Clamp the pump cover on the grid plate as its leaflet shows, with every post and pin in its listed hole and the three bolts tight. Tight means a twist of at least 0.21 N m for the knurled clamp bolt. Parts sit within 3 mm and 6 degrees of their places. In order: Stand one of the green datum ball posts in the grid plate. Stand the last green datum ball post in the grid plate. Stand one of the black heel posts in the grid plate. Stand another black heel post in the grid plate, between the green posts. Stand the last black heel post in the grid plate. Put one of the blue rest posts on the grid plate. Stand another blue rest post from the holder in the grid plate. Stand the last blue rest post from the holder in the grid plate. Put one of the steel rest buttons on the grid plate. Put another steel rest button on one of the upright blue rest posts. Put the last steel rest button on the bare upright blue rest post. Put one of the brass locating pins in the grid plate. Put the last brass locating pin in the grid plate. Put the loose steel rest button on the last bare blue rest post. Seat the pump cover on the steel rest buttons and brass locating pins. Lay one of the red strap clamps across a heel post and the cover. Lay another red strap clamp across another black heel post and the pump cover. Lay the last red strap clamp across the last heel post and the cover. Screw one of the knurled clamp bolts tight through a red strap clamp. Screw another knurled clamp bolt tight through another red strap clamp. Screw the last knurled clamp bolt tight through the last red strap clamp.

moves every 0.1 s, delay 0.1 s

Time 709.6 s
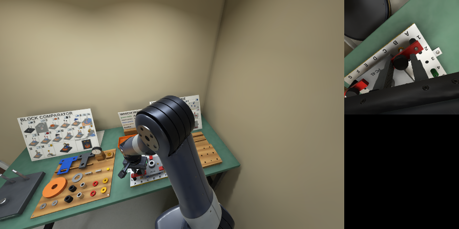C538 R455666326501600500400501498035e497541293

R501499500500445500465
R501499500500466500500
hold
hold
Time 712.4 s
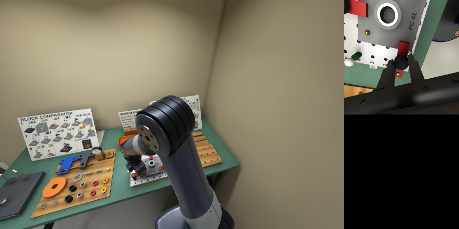C538 R455666326500600499561499420027e497541293

R502500501500559500500
R502500501500560500500
R502500501501556500500
R502500500500536500500
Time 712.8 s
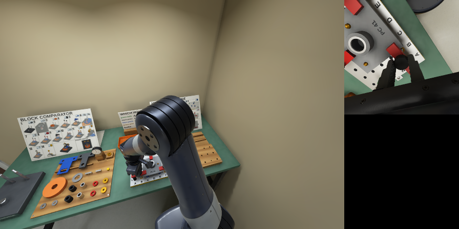C538 R455666326500600499477499403027e497541293

hold
R502500500500502499500
hold
hold
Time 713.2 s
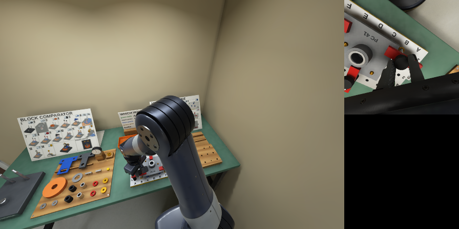C538 R455666326500600499457500410027e497541293

R502500500500500500510
R502500500500500500508
hold
hold
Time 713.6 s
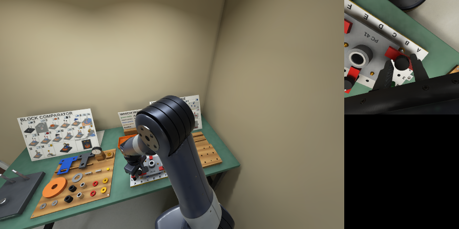C538 R455666326500600499457499410035e497541293

R501499500501496500500
R501499500501475500500
R501499500500452500500
R501500500500442500500
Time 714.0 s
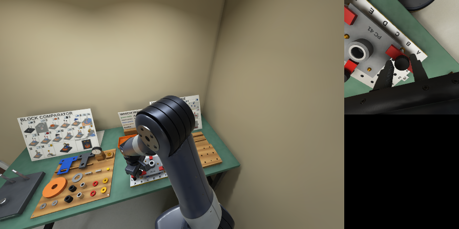C538 R455666326500600500481500402035e497541293

R501500500500440500500
R501499500500441499500
R501499500500441499500
R501500500500440500500
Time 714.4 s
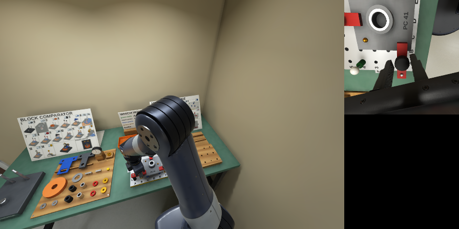C538 R455666326501600500564500423035e497541293

R501500500499440500500
R501499500499441500500
R501499500500440500500
R502499500500440500500
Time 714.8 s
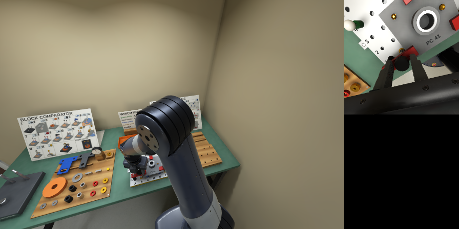C538 R455666326500600499600500502035e497541293

R501500500500440500500
R501500500500440500500
R501500500500440500500
R501499500500440500500
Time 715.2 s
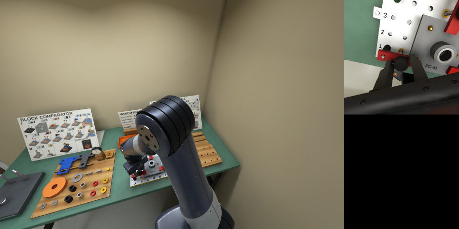C538 R455666326500600500560500580035e497541293

R500499500500441500500
R500499500500440500500
R501500500500441500500
R501500500501441500500
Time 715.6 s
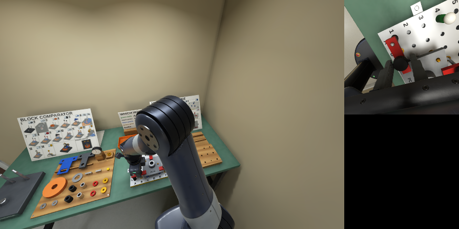C538 R455666326500600499476501597035e497541293

R501499500501440500500
R501499499500441499500
R501499499500441499500
R501500500500440500500
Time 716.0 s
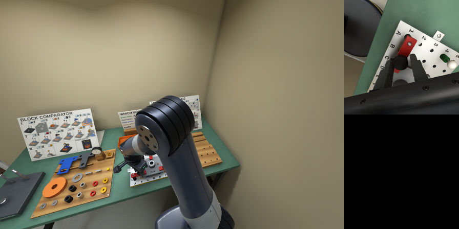C538 R455666326501600500409501542035e497541293

R501500500500441500500
R501500499500441500500
R501499499500445500465
R501499500500465500500
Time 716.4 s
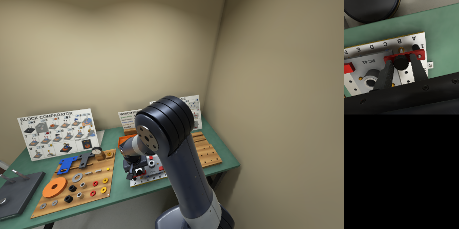C538 R455666326500600500410500456035e497541293

R501499500500487500500
hold
R501499500500504500500
R501499500500525500500
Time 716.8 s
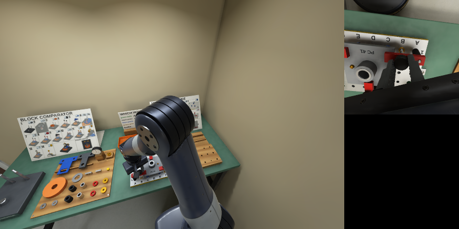C538 R455666326500600500421500439027e497541293

R501499500500547501500
R501500500500558501500
R500500501500560500500
R500500501500560501500
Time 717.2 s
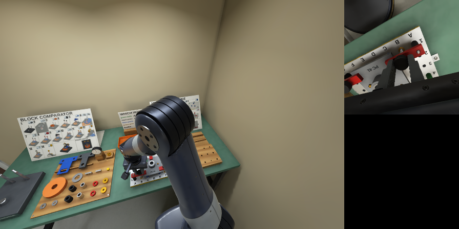C538 R455666326501600500400501503027e497541293

R500500501500561501500
R500500501500559501500
R500500501501559501500
R500500501501559501500
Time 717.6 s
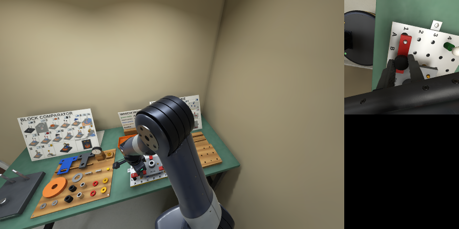C538 R455666326501600499440501580027e497541293

R500500501501560501500
R500500501501560501500
R500500502501560501500
R500500502501560501500
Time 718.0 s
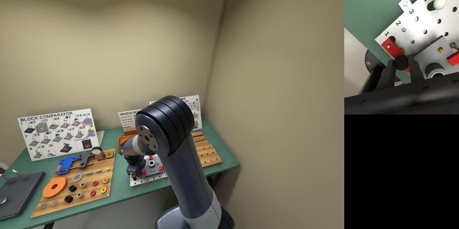C538 R455666326501600499525501597027e497541293

R500500502501559500500
R500500502501560500500
R501500502501559500500
R501500502501560500500
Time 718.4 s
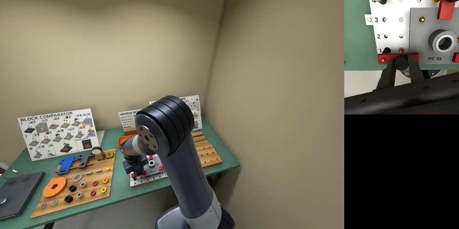C538 R455666326501600499591500542027e497541293

R501500502501561500500
R501500502501560500500
R501500502501560500500
R501500502501560500500
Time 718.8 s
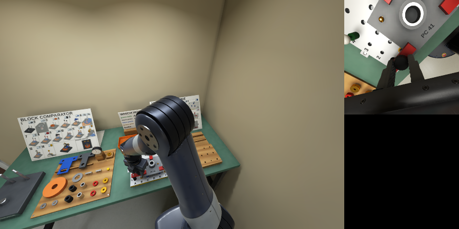C538 R455666326500600499589499455027e497541293

R501500502501560500500
R501500501501561500500
R501500501501559500500
R501500501501559500500
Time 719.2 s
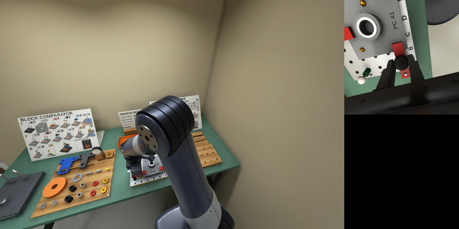C538 R455666326500600499520499402027e497541293

R501500501500556500500
R501500501500535500500
hold
hold
